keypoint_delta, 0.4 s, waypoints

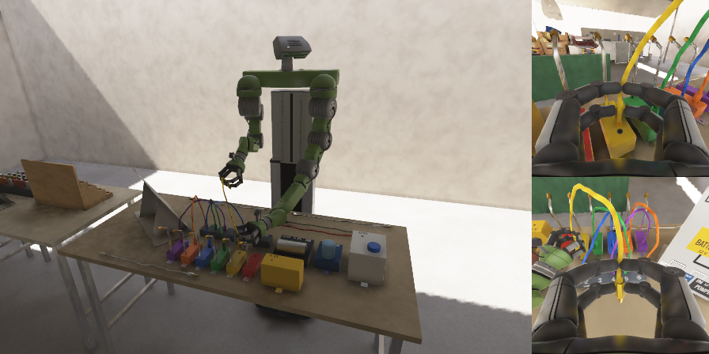R -206 581 1333, -36 58 -73, -91 -6 40, 0, tips 19 -8 129, 18 6 130, -18 11 129, -18 -13 130. L -142 719 1067, -69 3 -72, -72 0 69, 0, tips 18 9 130, 18 -6 130, -18 -12 130, -18 12 129. Base. Camera 827, -1 38 93, 100 3 0

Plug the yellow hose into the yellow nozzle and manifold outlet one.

R500500501t500517487i500473478m500473480r500527480 L499506500500501500500501500t501482486i500526478m500527479r500473480 B501500500
